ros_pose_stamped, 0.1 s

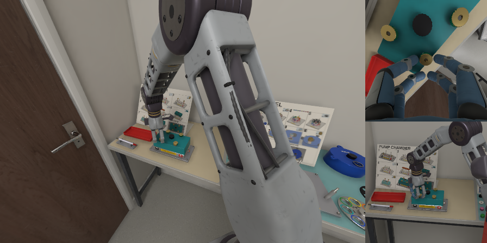R 821 128 101, 1 0 -100, -100 3 -1, 28, tips 18 -22 146, 18 22 146, -18 9 143, -18 -9 143. Base. Head -18 33. Camera 296 162 541, 80 -26 -54, -31 -95 0
pose: {position: {x: 0.8210, y: 0.1282, z: 0.1007}, orientation: {x: -0.696, y: 0.718, z: -0.002, w: 0.003}}
gripper: {position: 0.0282}
thumb: {thumb_x: 0.0180, thumb_y: -0.0219, thumb_z: 0.1460}
index: {index_x: 0.0184, index_y: 0.0223, index_z: 0.1462}
middle: {middle_x: -0.0184, middle_y: 0.0091, middle_z: 0.1427}
ring: {ring_x: -0.0184, ring_y: -0.0095, ring_z: 0.1430}
base: {forward: 0.0000, left: 0.0000, turn_left: 0.000}
head: {pan: -0.319, tilt: 0.574}

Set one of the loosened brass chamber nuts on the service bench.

pose: {position: {x: 0.8264, y: 0.1264, z: 0.1007}, orientation: {x: -0.579, y: 0.815, z: -0.002, w: 0.002}}
gripper: {position: 0.0303}
thumb: {thumb_x: 0.0180, thumb_y: -0.0233, thumb_z: 0.1460}
index: {index_x: 0.0184, index_y: 0.0227, index_z: 0.1462}
middle: {middle_x: -0.0184, middle_y: 0.0175, middle_z: 0.1447}
ring: {ring_x: -0.0184, ring_y: -0.0179, ring_z: 0.1445}
head: {pan: -0.316, tilt: 0.574}
